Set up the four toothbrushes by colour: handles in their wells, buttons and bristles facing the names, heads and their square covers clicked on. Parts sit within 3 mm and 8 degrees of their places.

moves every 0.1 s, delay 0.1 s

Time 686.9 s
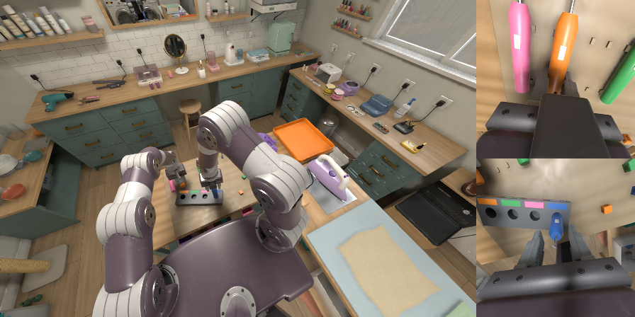C554 R469679334498600503598501522044e492559312 L416710359500600503591499542027e426602313

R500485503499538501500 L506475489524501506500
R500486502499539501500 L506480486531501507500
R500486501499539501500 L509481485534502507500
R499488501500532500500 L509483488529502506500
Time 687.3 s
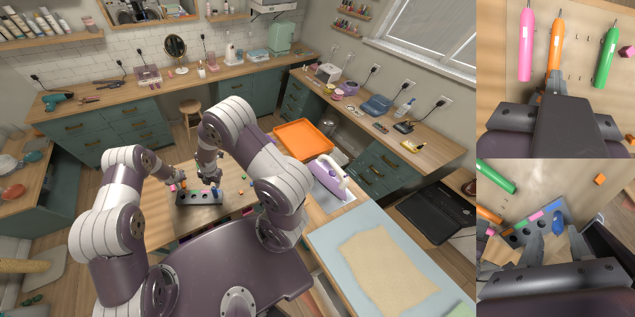C554 R468673336499600503594502465044e494555311 L418700354491591541592492538000e429584306

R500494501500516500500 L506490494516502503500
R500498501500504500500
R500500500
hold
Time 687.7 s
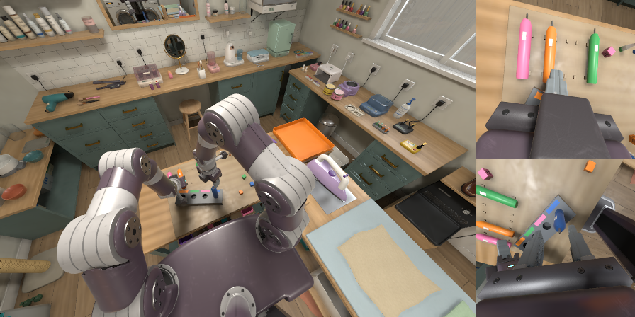C554 R468671337499600503583502445044e495554310 L421697352489580559593488534000e430583302

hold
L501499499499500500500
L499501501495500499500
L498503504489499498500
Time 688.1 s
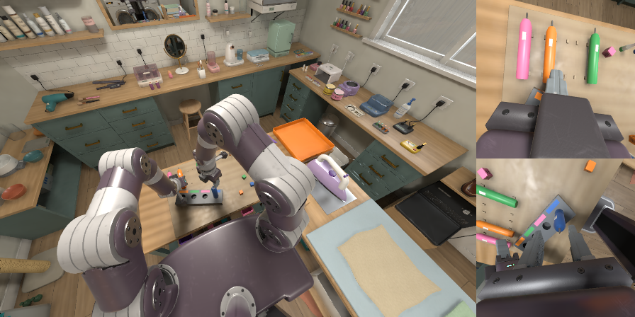C554 R468671336499600503584502445044e495554310 L421697352489581558593488534000e430583302

L496505507481498496500
L494506509474498494540
L494506509472498494540
L495505508473498494526
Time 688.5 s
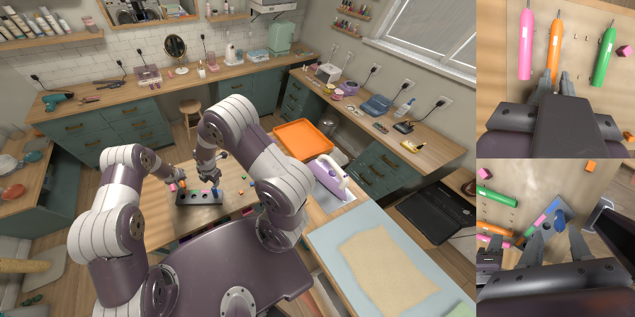C554 R468671337499600503584502445044e495554310 L418700356494595530592494539034e429583305

L496503505478498495500
L498502502484498497500
L500500500492499498500
L500499499
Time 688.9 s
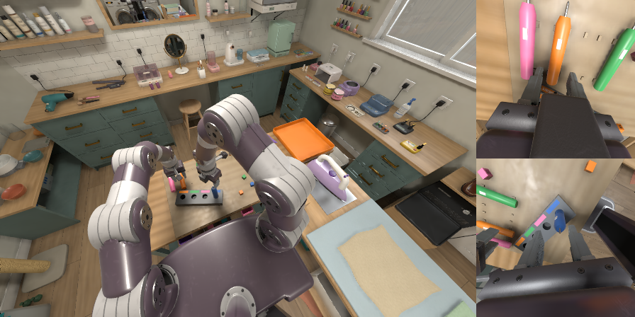C554 R468671336499600503584502445044e496554309 L417702359500600501590500543044e427592311

hold
hold
L501508499
L501518499500501501500
